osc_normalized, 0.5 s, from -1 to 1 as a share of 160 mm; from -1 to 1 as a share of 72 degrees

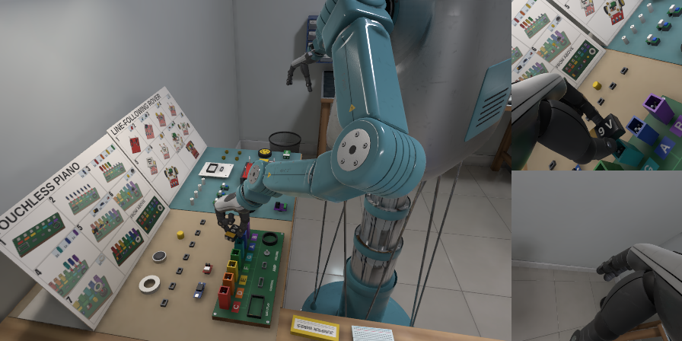R 542 -165 255, 0 0 -100, 100 0 0, 96, tips 15 -12 123, 21 106 124, 4 106 125. L 164 435 96, 0 0 -100, -90 -43 0, 11, tips 16 -28 125, 16 -64 125, 7 -45 63. Base. Camera -376 774 668, 67 -52 -53, -62 -78 -2

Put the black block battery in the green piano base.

[0.000, 0.000, 0.000, 0.000, 0.000, 0.000, -1.00, 0.000, 0.000, 0.000, 0.000, 0.000, 0.000, 0.000, 0.000, 0.000, -0.743, 0.265, -0.026, 0.001, -0.001, 0.163, 1.00, 0.000, 0.000, 0.000, 0.000, 0.000, 0.000, 0.000, 0.000, 0.000, 0.000, 0.000, 0.000]
